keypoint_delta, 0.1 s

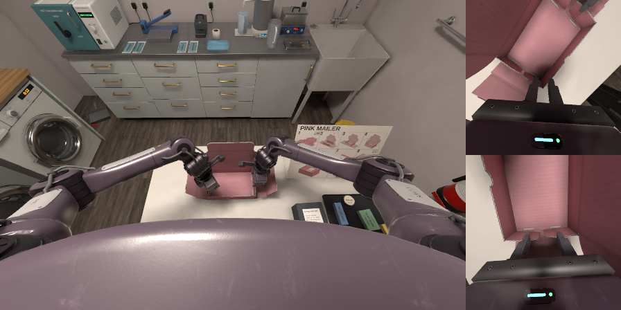R 105 761 303, -11 99 0, -3 -1 100, 54. L -87 693 248, 16 99 2, 55 -7 -83, 19. Base. Head 0 60. Camera 838, 0 87 50, 100 0 0

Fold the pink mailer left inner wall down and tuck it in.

R500511495500500493500501502 L470500506499501501483501499 B500500500
